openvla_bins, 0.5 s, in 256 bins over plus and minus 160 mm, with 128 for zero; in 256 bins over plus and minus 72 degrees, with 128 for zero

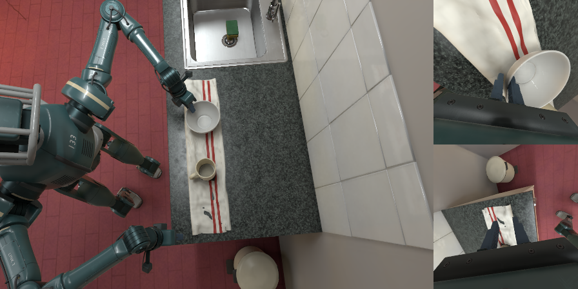R -145 326 939, 39 28 88, -92 17 35, 30. L -113 -156 1176, 30 46 84, 71 48 -52, 12. Camera 1153, -1 -26 -97

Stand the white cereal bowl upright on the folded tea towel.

128 128 128 128 128 128 69 128 128 128 128 128 128 82
